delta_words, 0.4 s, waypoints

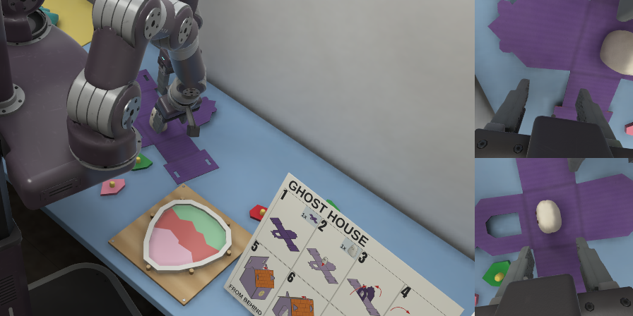R -26 1356 1346, -19 93 31, 83 -1 55, 58. L -21 1360 1483, -9 100 2, -84 -6 -54, 64. Base. Camera 1419, 8 74 67, 99 -10 0

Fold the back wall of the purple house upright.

R right 31 down 18 near 40 tipaway 1 cw 1 tipleft 1 open 36 L right 64 down 11 near 1 tipnear 4 tipright 1 B500500500
